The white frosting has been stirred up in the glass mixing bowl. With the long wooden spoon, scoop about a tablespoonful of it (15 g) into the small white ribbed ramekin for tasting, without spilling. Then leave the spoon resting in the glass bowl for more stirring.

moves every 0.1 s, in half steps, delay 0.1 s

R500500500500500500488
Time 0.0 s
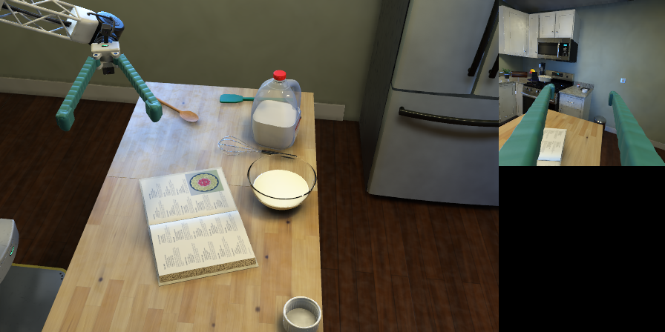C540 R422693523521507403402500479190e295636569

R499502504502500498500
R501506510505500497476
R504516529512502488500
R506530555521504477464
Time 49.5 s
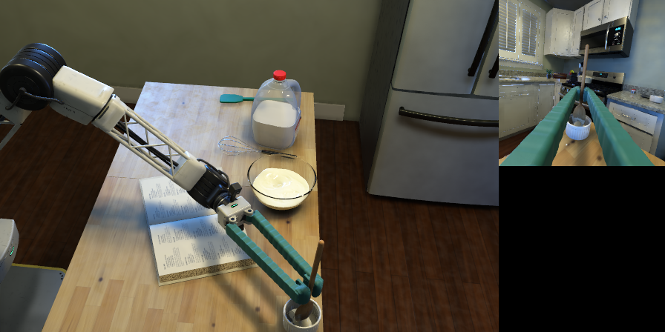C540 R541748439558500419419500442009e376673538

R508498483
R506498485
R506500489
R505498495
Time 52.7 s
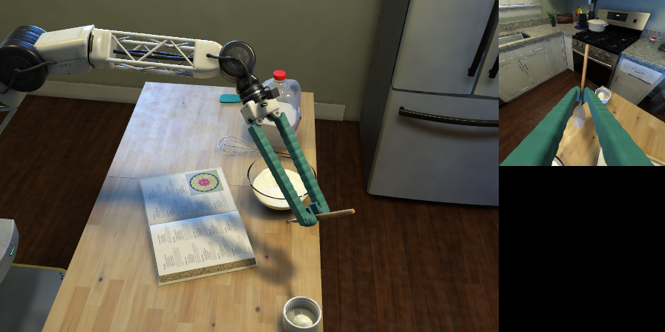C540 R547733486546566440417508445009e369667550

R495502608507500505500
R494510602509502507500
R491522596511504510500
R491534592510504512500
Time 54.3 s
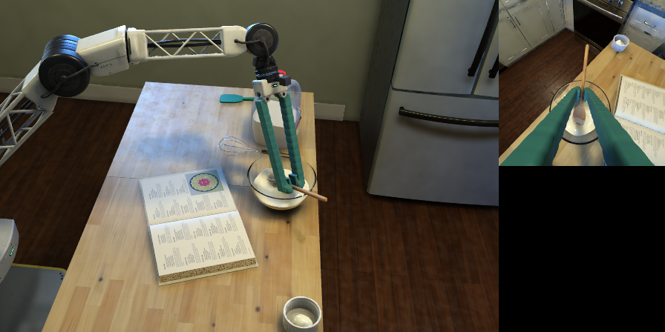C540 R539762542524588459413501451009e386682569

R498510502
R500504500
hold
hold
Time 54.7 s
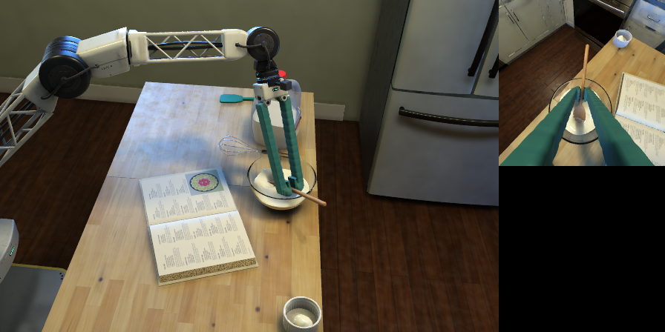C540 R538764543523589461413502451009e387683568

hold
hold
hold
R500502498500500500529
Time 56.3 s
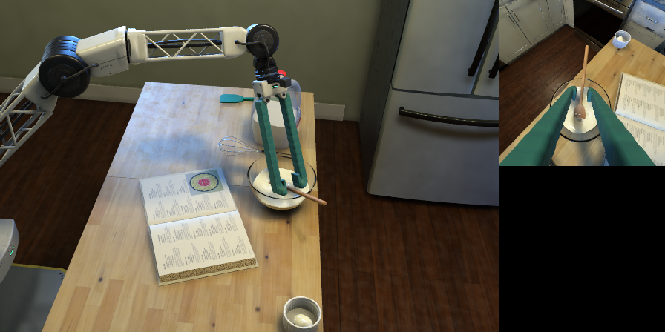C540 R537760544524589461413502451038e386682569

R481448522
R465450519500500502512
R442454512
R422456507500500500524
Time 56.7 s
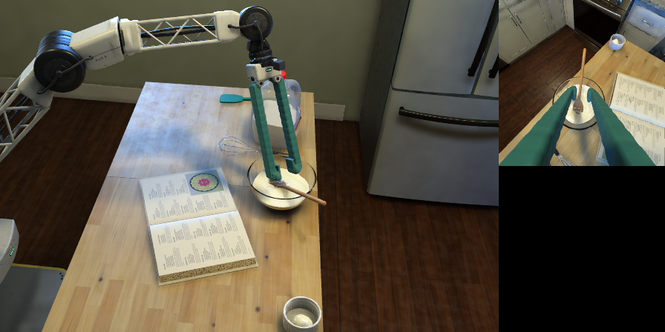C540 R530750548523589461413501451038e379677570

R411460504
R407462503502500502535
R411464502
R425470502502502502532
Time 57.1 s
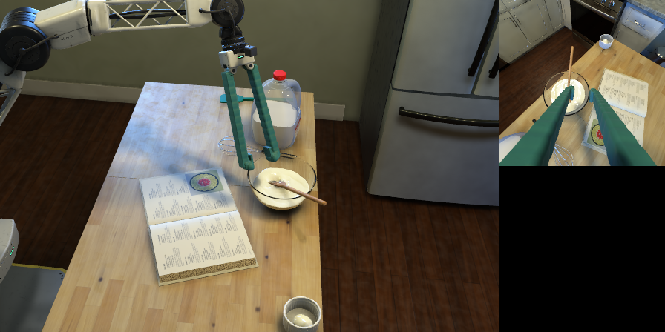C540 R511742549524589461413502451062e359661569

R449478501
R476490501
hold
hold
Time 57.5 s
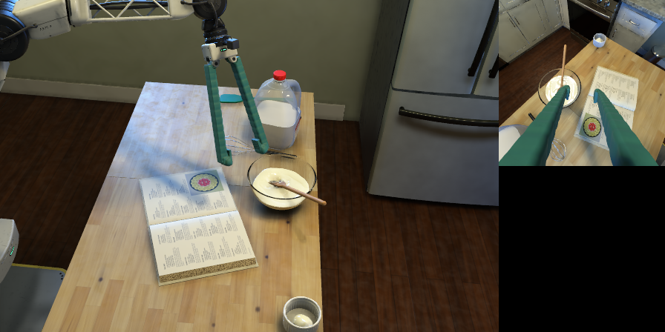C540 R504739549524589461413502451086e352657568

hold
hold
hold
hold
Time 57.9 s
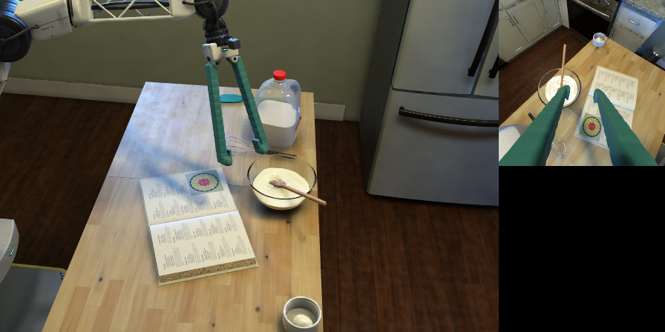C540 R504739549523589461413502452086e353657568

hold
hold
hold
hold
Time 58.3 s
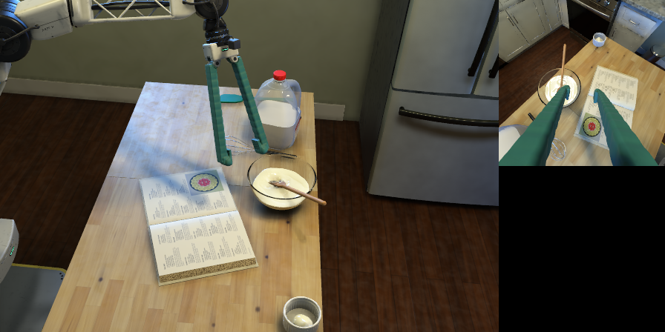C540 R504739549523589461412502452086e353657568

hold
hold
hold
hold
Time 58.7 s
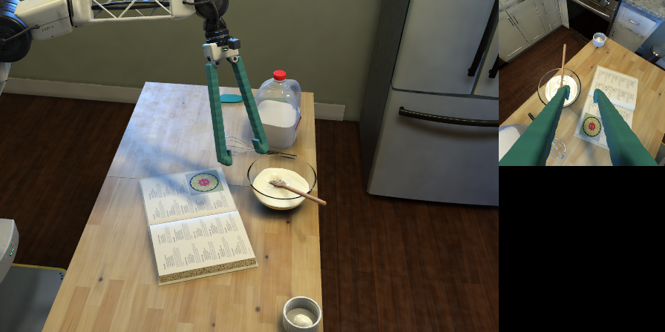C540 R504739549523589461412502452086e353657568

hold
hold
hold
hold
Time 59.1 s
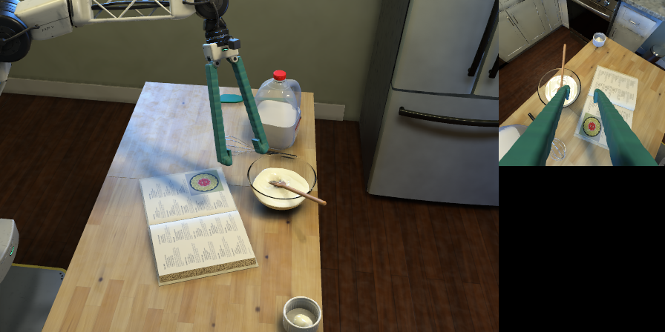C540 R504739549523589461412502452086e353657568

done
